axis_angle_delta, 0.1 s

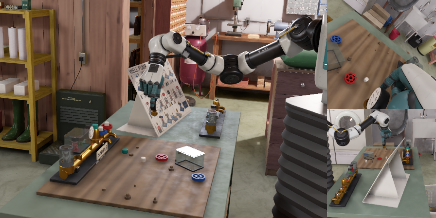R 482 -430 1076, 0 1 -100, 70 72 0, 27, tips 15 19 124, 14 76 125, 6 45 62, -10 43 56, -22 42 51. Base. Camera 1206 864 1482, -49 -83 -28, -87 50 4

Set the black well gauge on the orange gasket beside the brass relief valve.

position: -0.3 0.5 0.2; rotation: 0.01 0.00 1.00 10.0; gripper: 1.1; thumb: 0.0 2.3 -0.6; index: 0.4 -2.5 -0.6; middle: 0.0 -0.1 0.1; ring: 0.0 0.0 0.0; little: 0.1 -0.1 0.1
base: 0.0 0.0 0.0
